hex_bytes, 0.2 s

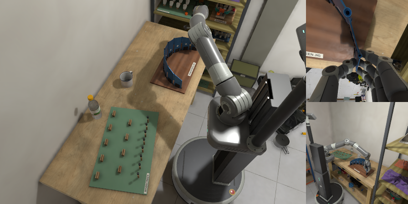R 322 1236 1363, 5 99 12, 20 -13 97, 0, tips 0 -11 175, 30 9 177, 0 9 177, -30 7 178. Base. Camera 1338, 0 83 55, 100 0 0

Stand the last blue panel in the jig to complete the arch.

800800800800800800FFF8007BA82C80084D82480082881080084A828800800800
